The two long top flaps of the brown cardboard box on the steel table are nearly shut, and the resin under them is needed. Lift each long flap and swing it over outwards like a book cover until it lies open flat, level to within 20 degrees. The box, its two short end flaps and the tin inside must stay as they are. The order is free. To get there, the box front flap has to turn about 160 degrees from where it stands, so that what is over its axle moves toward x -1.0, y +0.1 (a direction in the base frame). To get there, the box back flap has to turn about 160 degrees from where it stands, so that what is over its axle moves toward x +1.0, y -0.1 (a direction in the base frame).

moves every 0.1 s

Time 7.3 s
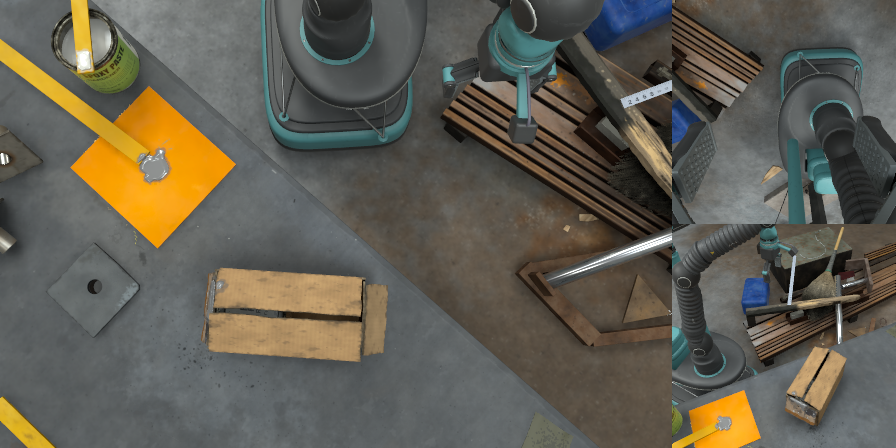C583 R551678315500600500400500494096e510670387

hold
R495505488498500504500
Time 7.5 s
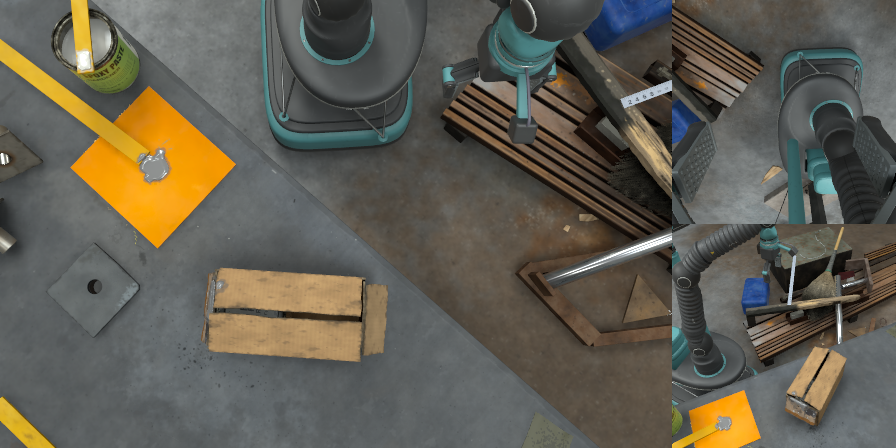C583 R551678315500600499400500494096e510670387

R487513469496500510500
R480518456495500514500
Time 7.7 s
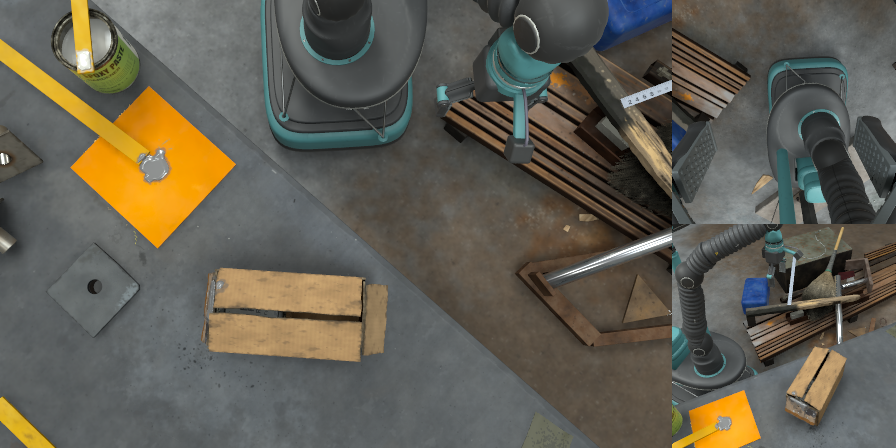C583 R548682307491600496401491494096e511671384

R477518453495500516500
R475517454494499517500
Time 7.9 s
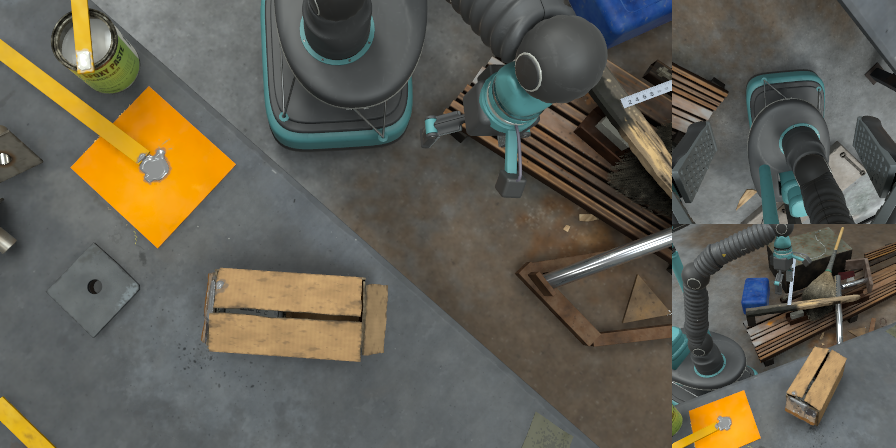C583 R543686297480598493402479494096e513672379

R475517454495498518500
R473514456496497519500
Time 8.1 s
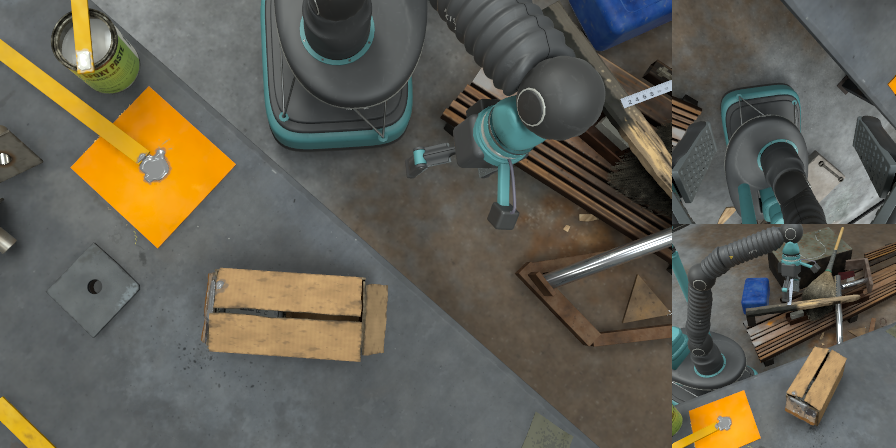C583 R537689287468594489406467494096e516674373

R473513456496497519500
R473511459497497519500
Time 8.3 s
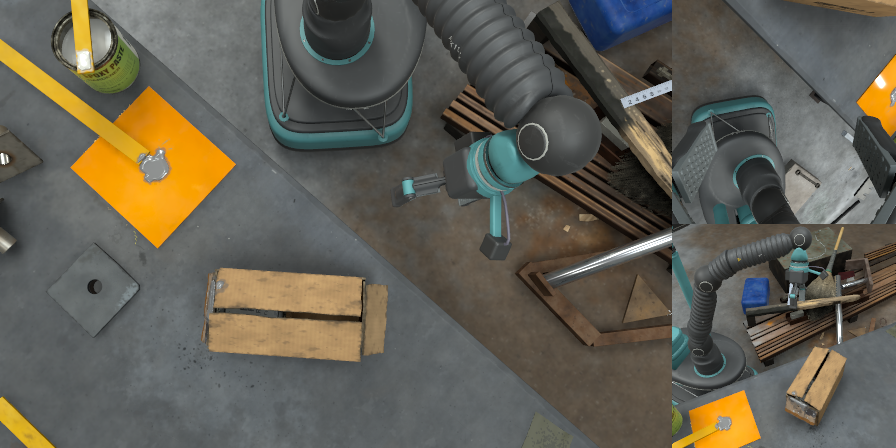C583 R533691281458590487410457493096e518676368

R473510460498496519500
R473508462499496520500
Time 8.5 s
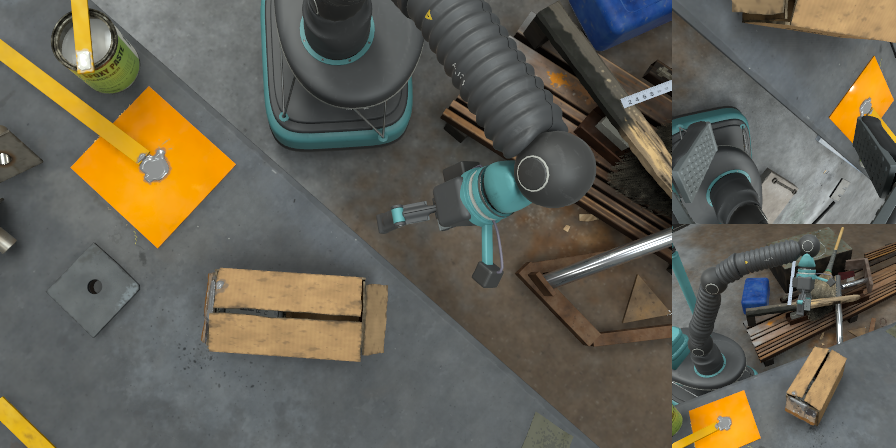C583 R526694270444582484419443490096e519678363

R474506464499496520500
R476505466500496519500
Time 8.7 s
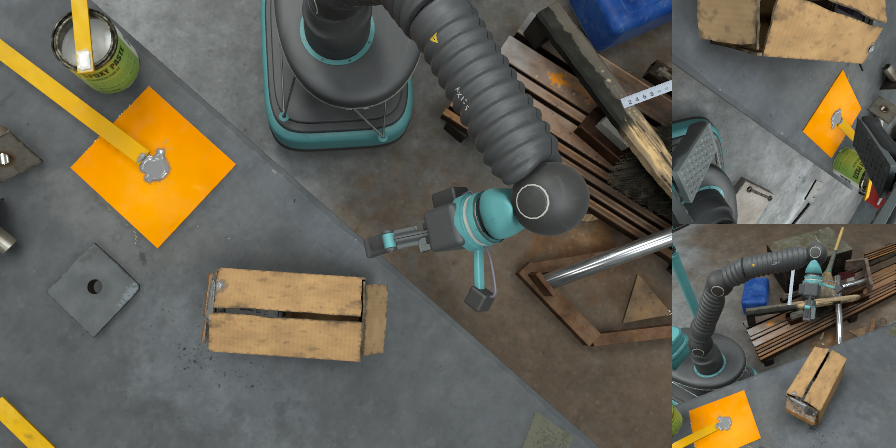C583 R520695263434573483428432488096e521680358

R477504467501495519500
R483503476501496514500
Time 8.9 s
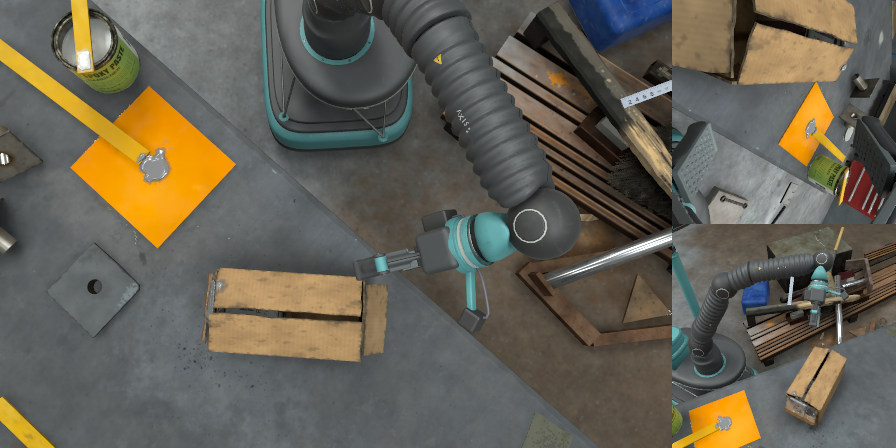C583 R516696256426564481437423485096e522683354

R493501489500498507500
R498499498
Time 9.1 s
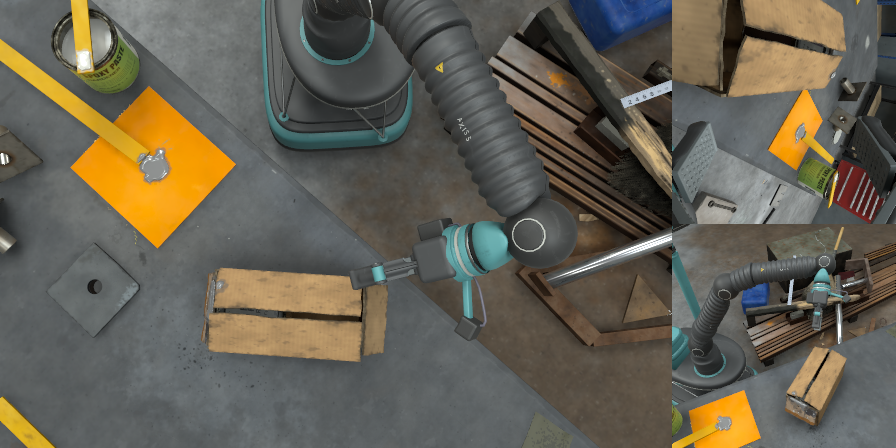C583 R515696255424562481440421485096e522684352

hold
hold
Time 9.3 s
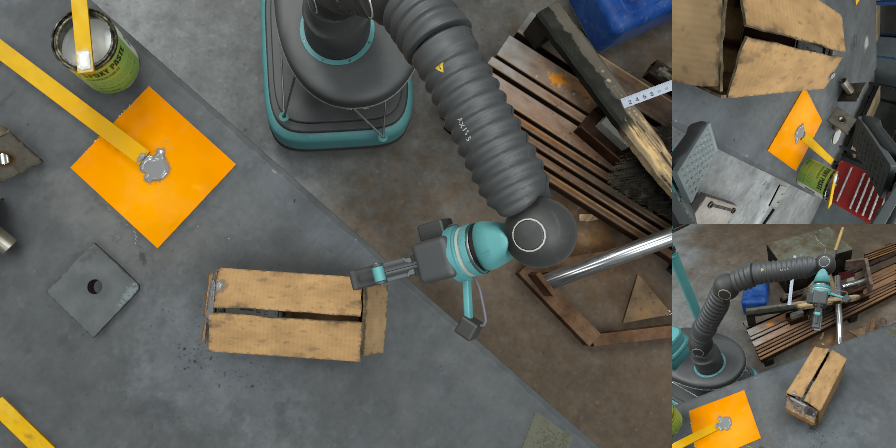C583 R515696255424562481440421485096e522684352

R499505487
R496513467
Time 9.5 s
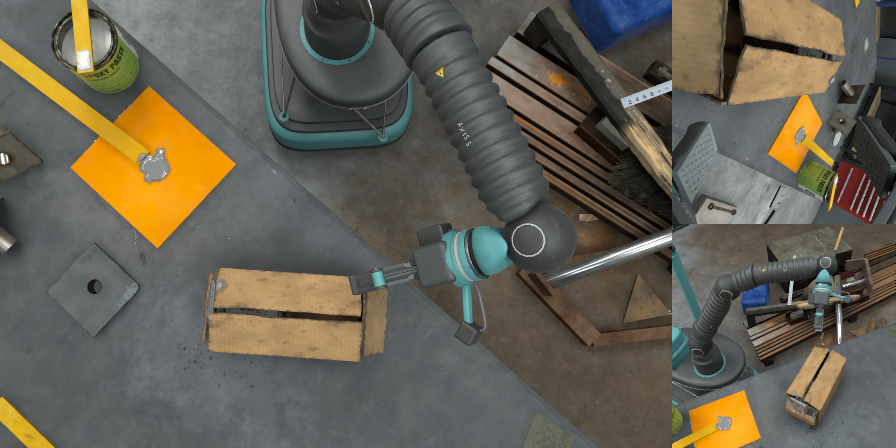C583 R515697251424562480440421485096e523684350

R490520457
R482520460
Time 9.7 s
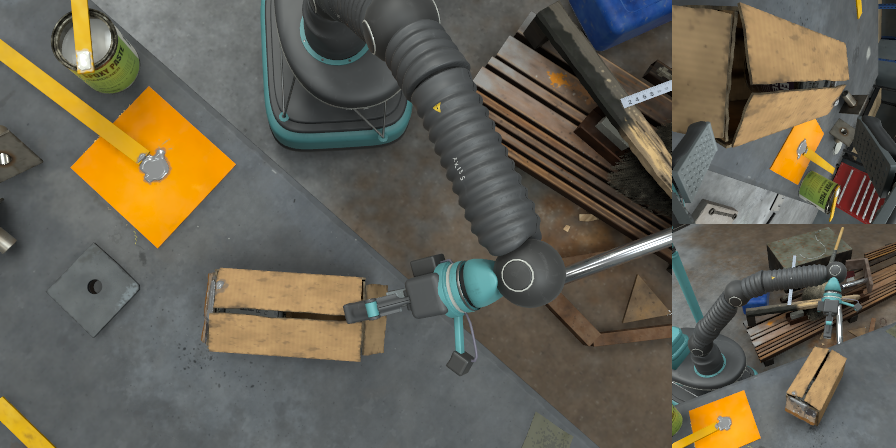C583 R512702242424562481440422485096e524690342

R479514473
R481507488
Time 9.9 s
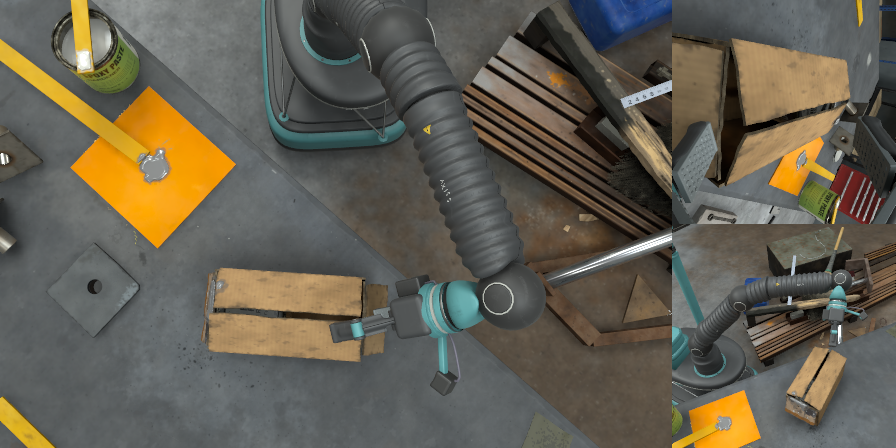C583 R508704237424562481440421485096e523694336

R484500499
R485500501
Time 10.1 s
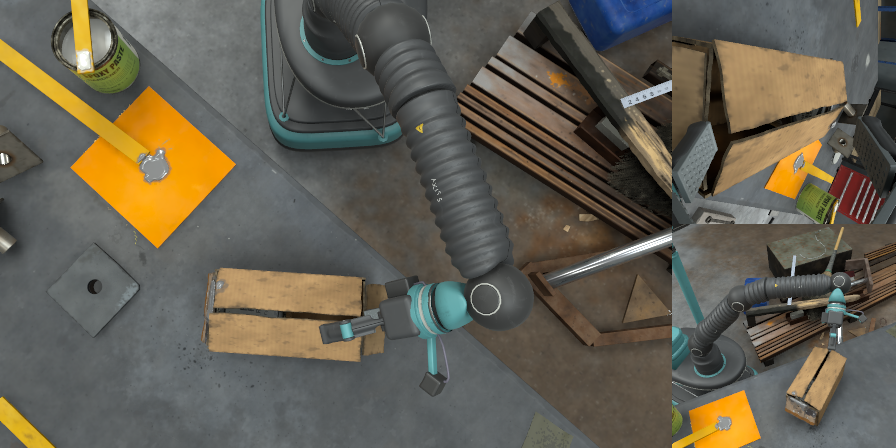C583 R504705237424562481440421485096e522693337

R488497502
R493492503
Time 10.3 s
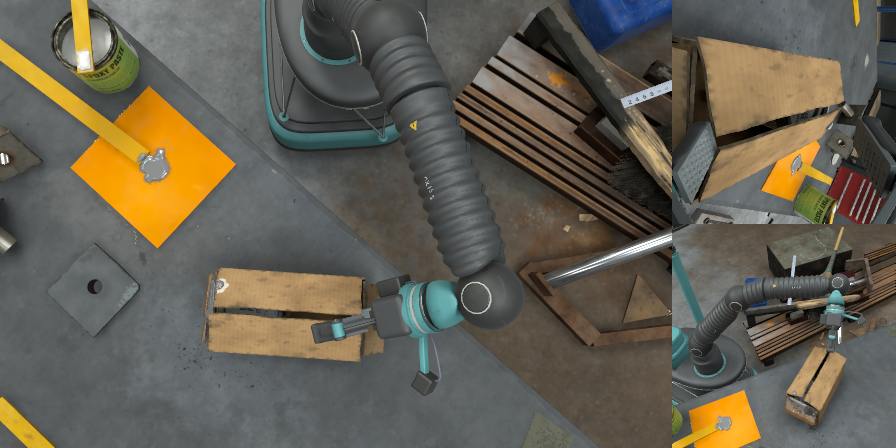C583 R502704237424562480440421485096e520692338

R496488507
R497487511
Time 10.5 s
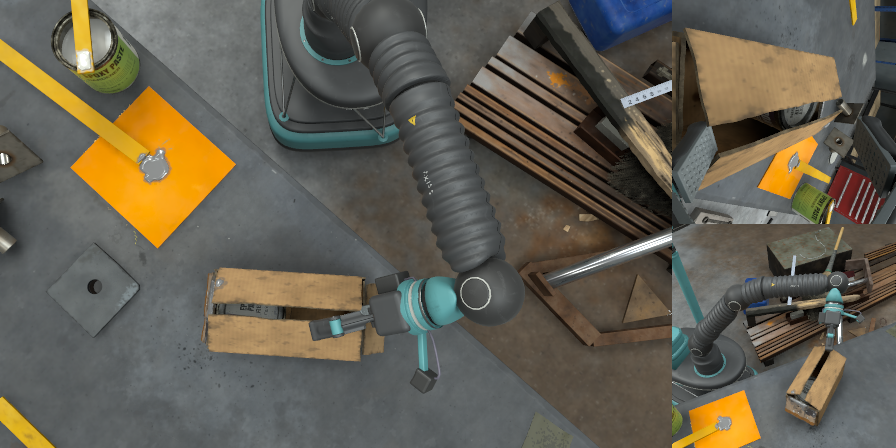C583 R502701239424562481440421485096e520691339

R497487517
R497488522
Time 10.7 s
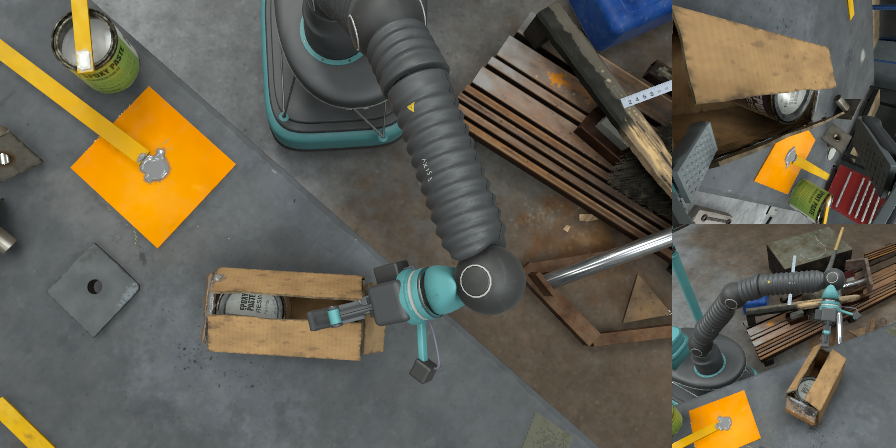C583 R501699242424562480440421485096e519689342

R496490526
R495493530
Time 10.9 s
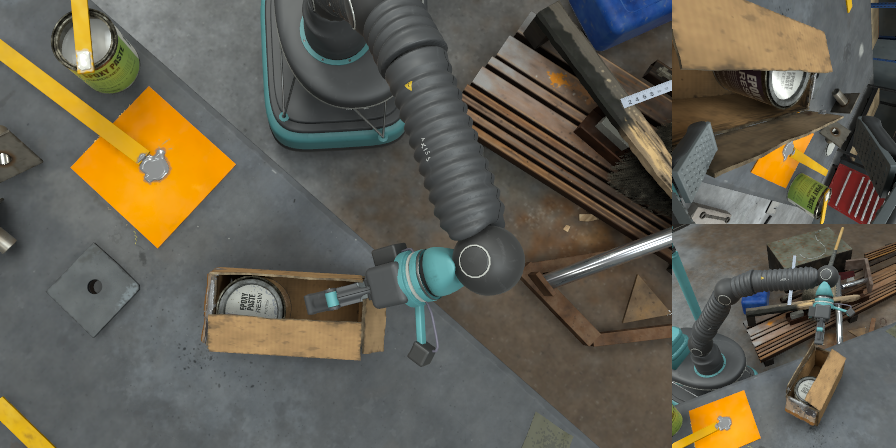C583 R500697248424562480440421485096e518685348

R496499531
R498505531
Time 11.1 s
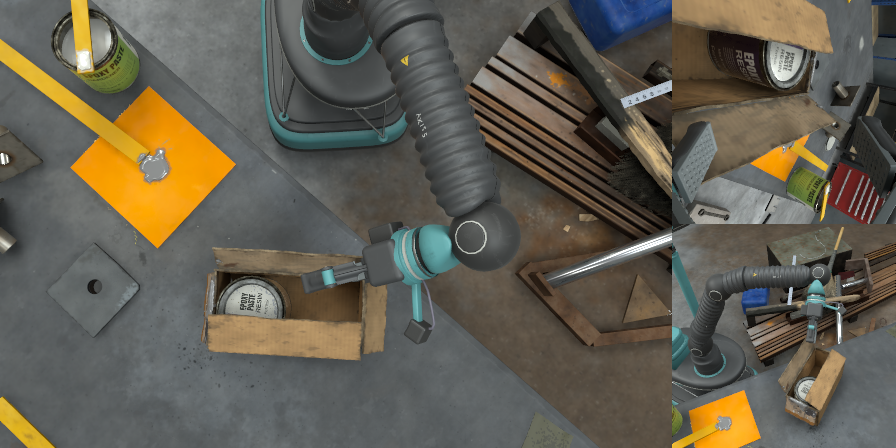C583 R499697255424561480440421485096e516681355

R499512526
R499515521
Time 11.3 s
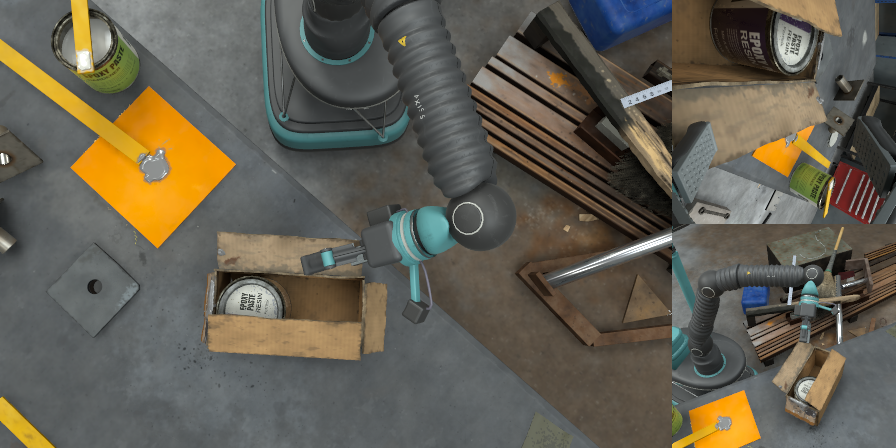C583 R499700260424561480440421485096e514678362

R500516513
R501514507
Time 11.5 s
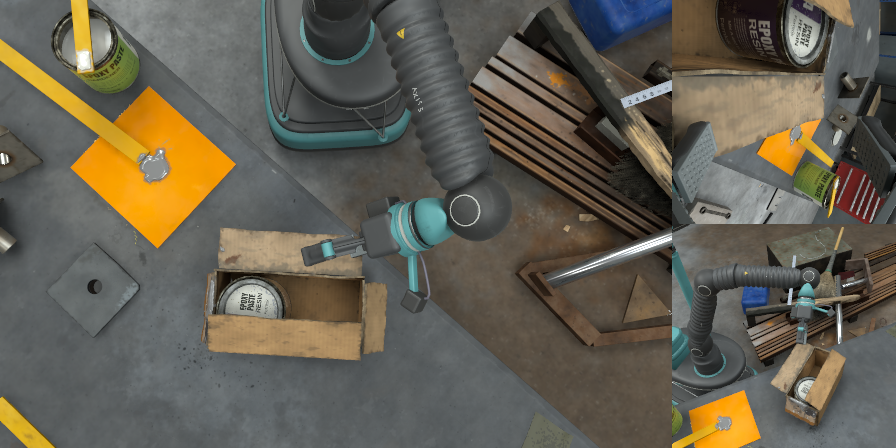C583 R499703263424561480440421485096e513676365

R500510502
R500505500
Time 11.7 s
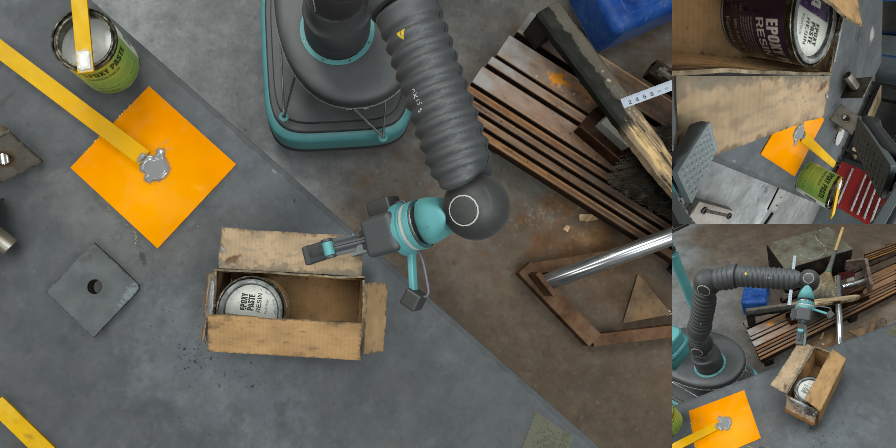C583 R499705263424562480440421485096e513676366

hold
hold
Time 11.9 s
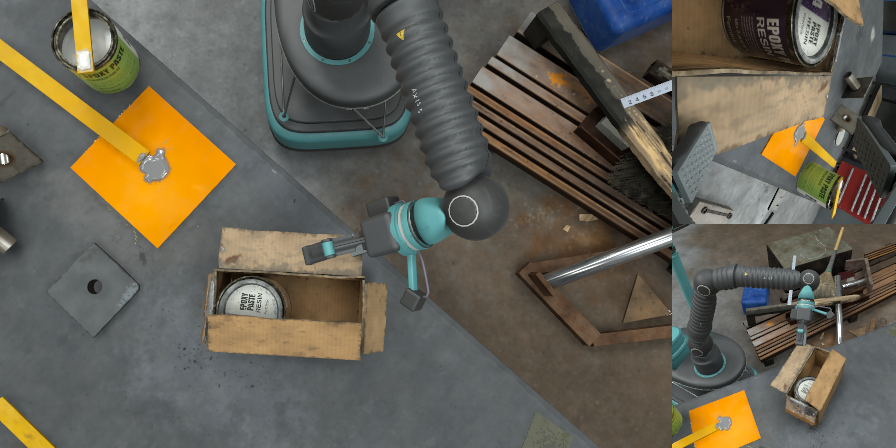C583 R499705263424562480440421485096e513676366

R499494490500497501500
R499489478500495502500
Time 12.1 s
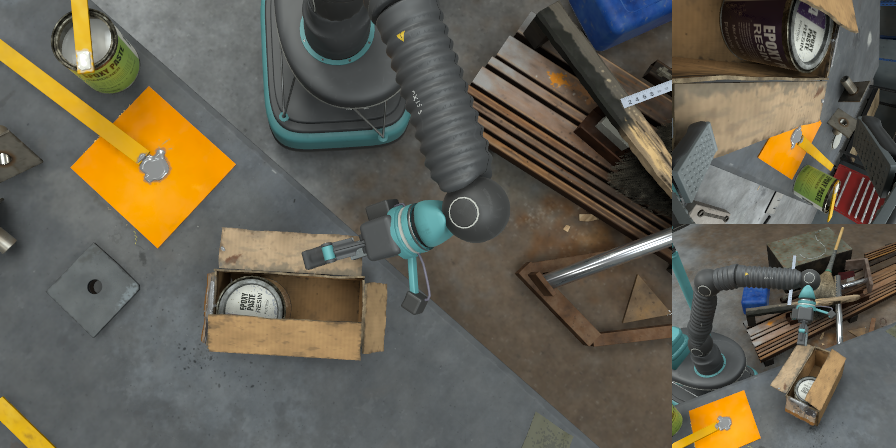C583 R499703260424561478441421483096e513676365

R503493464499493503500
R508499455499493503500
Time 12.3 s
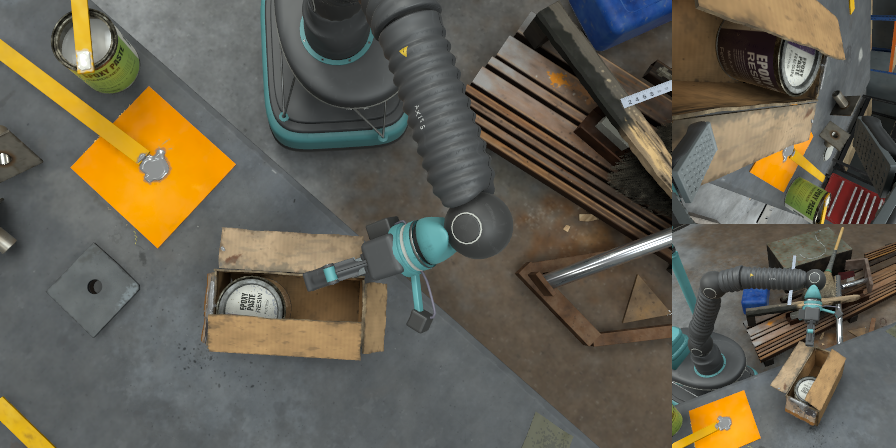C583 R500702252424559474444420481096e515678360

R509504453499493503500
R507505458498493503500
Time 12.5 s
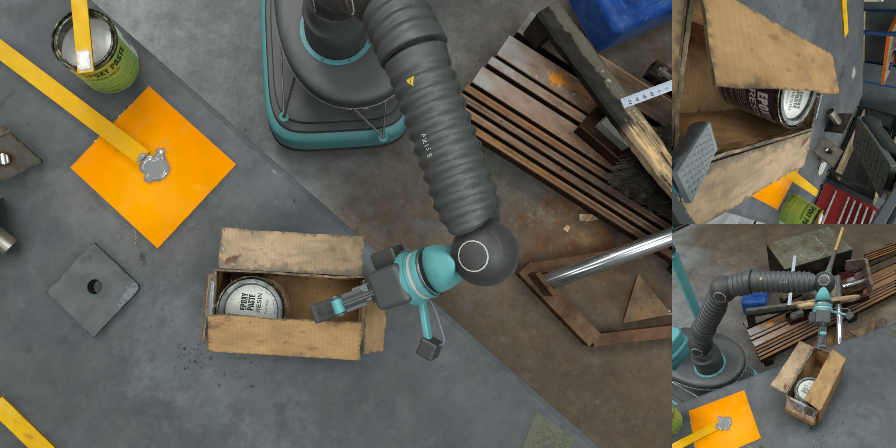C583 R502703242424558471446419479096e517683352

R503502468498492503500
R499498477498492503500
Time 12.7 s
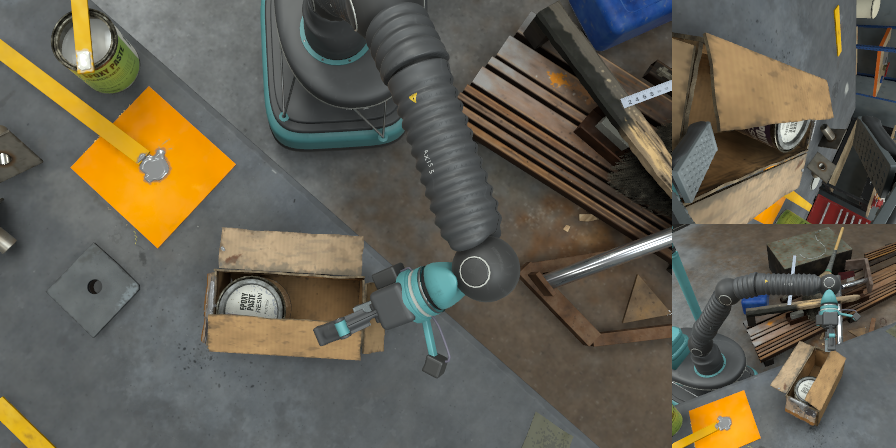C583 R502704237424557467448418477096e518685347

R496491483498492503500
R495486485498492503500
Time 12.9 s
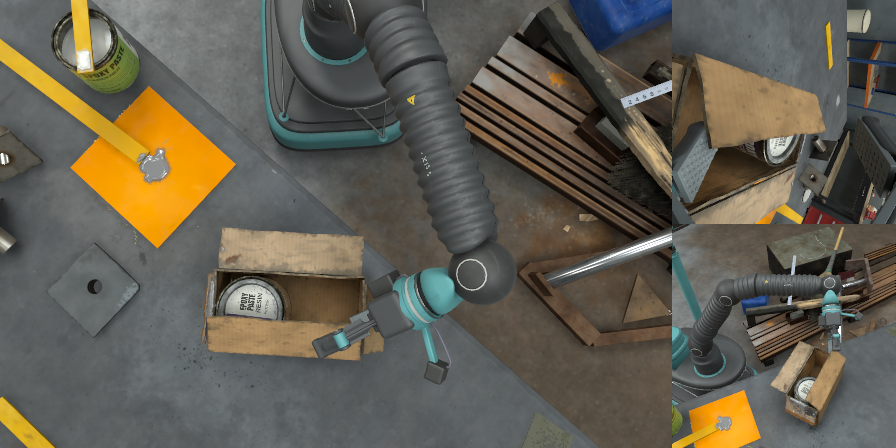C583 R501701232425554461452416475096e518686346

R493483483498493503500
R491483479498493502500
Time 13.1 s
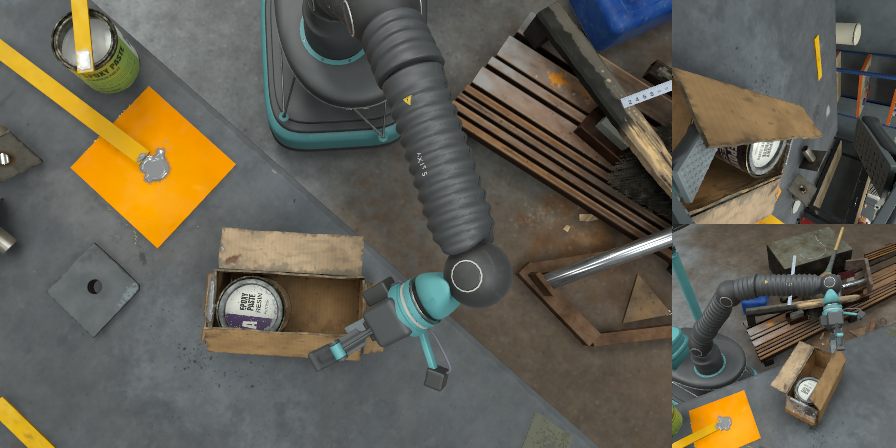C583 R500698229426552457455415474096e517686345

R490488474498493502500
R490493471498492503500
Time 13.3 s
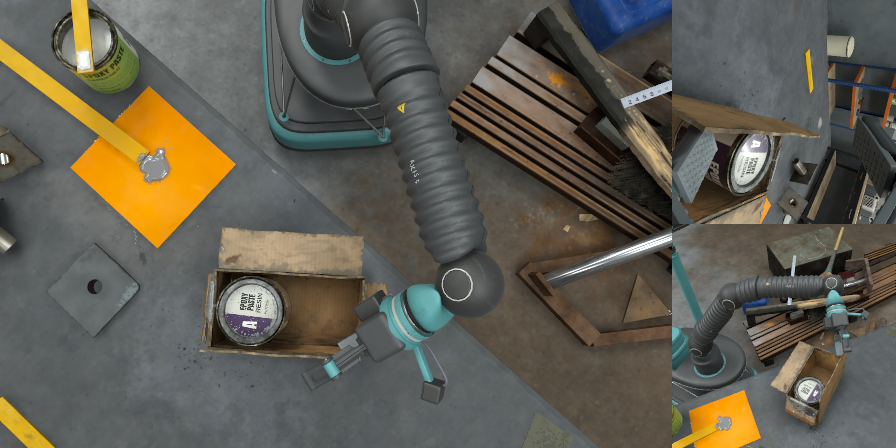C583 R498695223428551452458414472096e517688342

R492502470498492503500
R494507472498493502500
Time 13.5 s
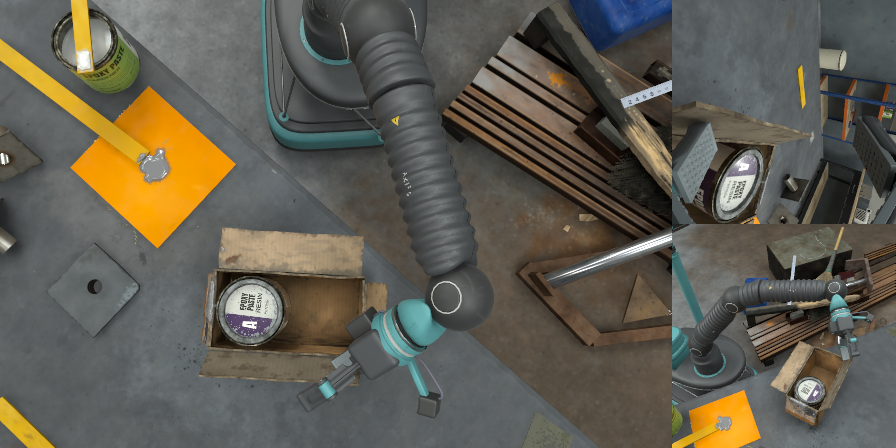C583 R496696217430549448461413471096e516691339

R496513477499496502500
R498515483
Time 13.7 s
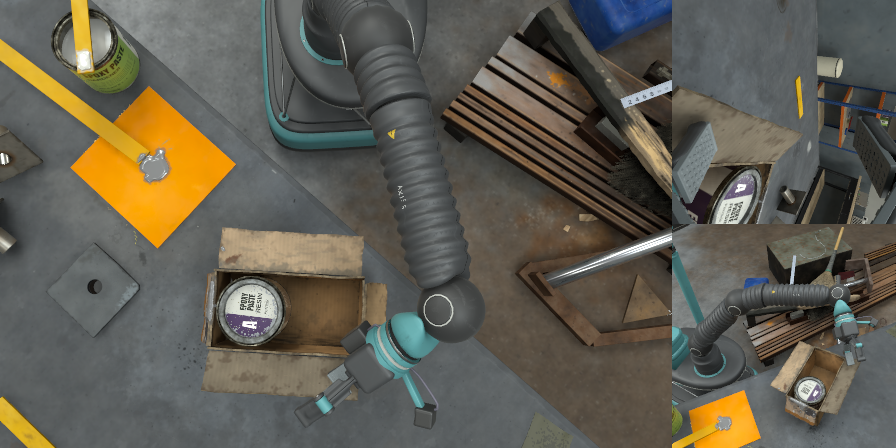C583 R495699212431548446463412470096e516693336

R500515490
R499511496
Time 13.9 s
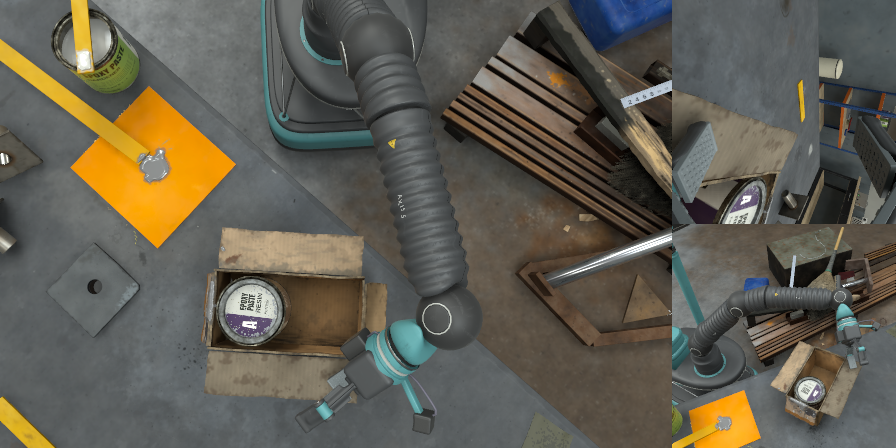C583 R495701210431548446463412470096e516695334

R500507499
hold
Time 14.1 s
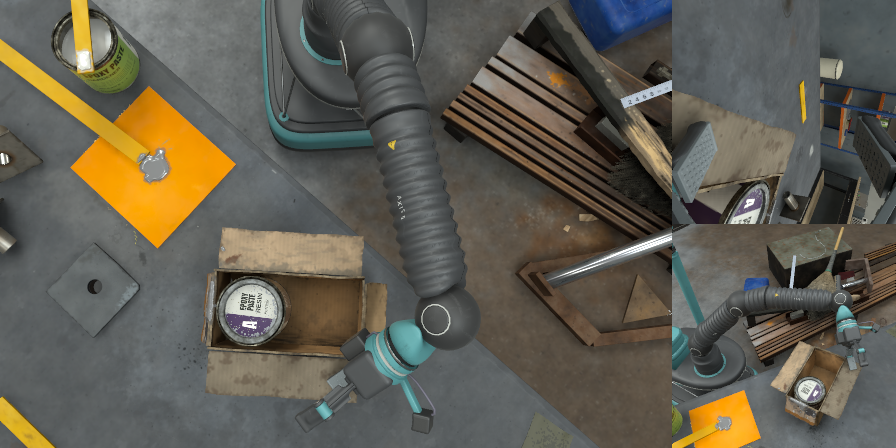C583 R495703210430547446463412471096e516694334

hold
hold
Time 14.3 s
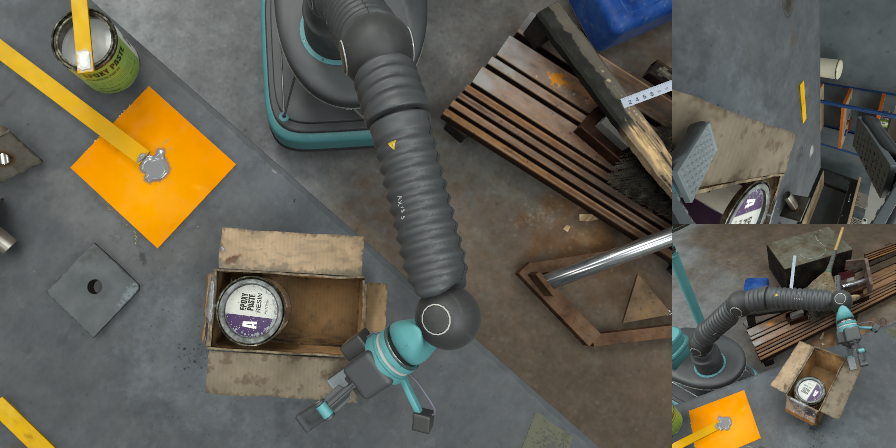C583 R495703210431547446463412471096e516694334

R506486506
R513472513
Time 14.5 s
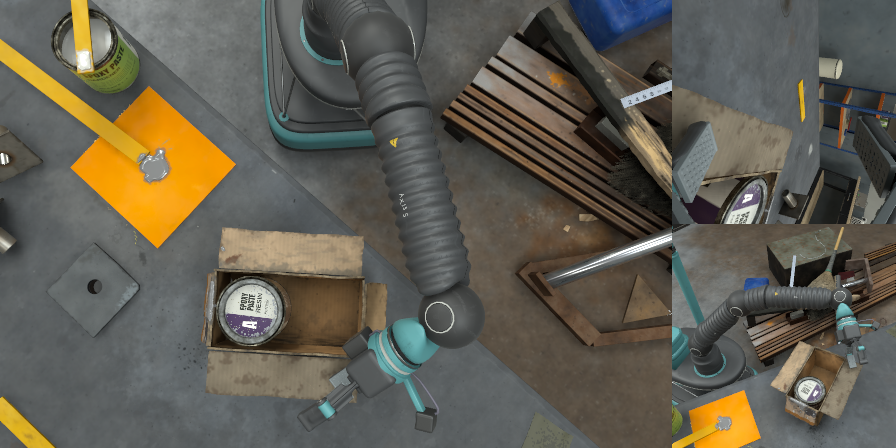C583 R496702211430547446463412470096e516694334

R521463521
R526463526
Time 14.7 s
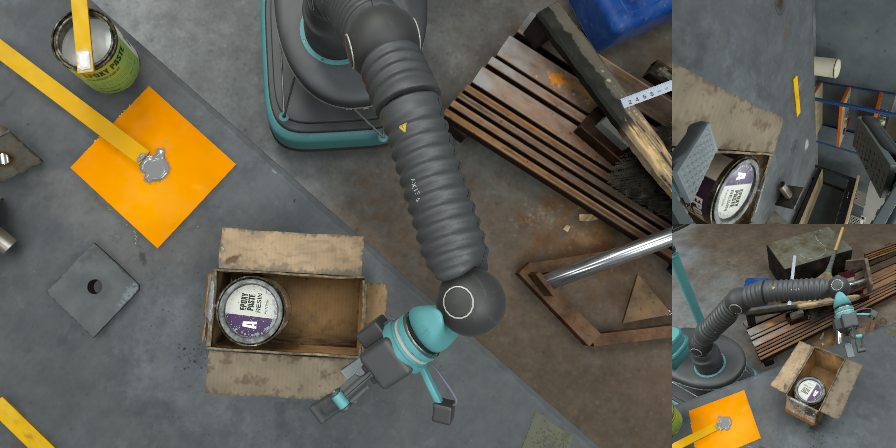C583 R502692216431548446463412470096e518693336

R529463531
R527469530
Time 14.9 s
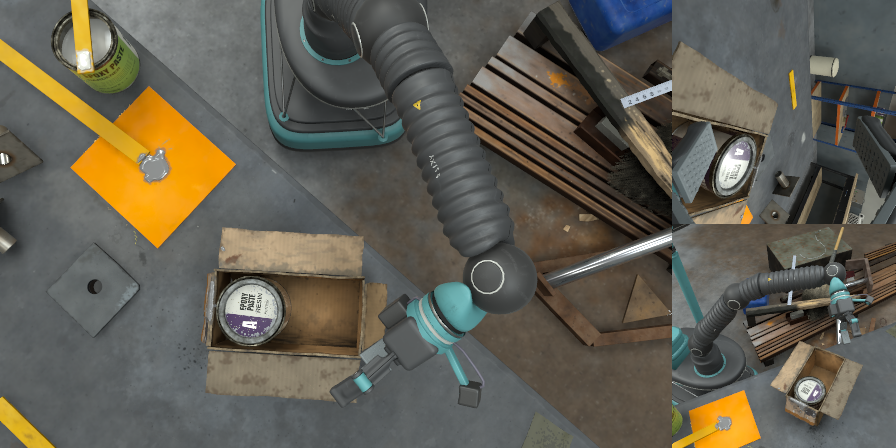C583 R508684223431547446463412470096e520691340

R516481519
R506494506
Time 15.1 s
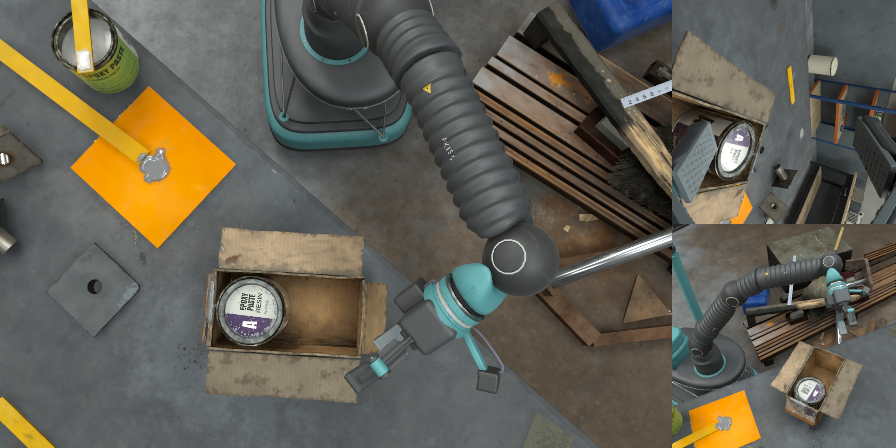C583 R511681226431547446463412471096e522689343

hold
hold
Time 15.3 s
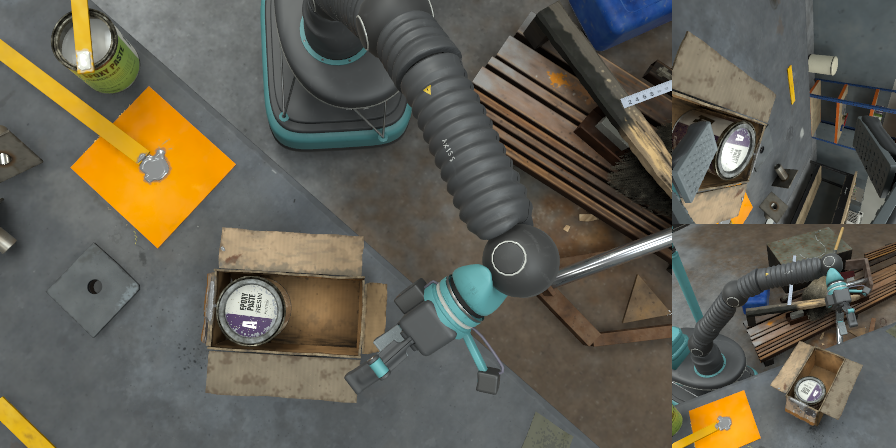C583 R511681226431547446463412471096e522689342

hold
hold
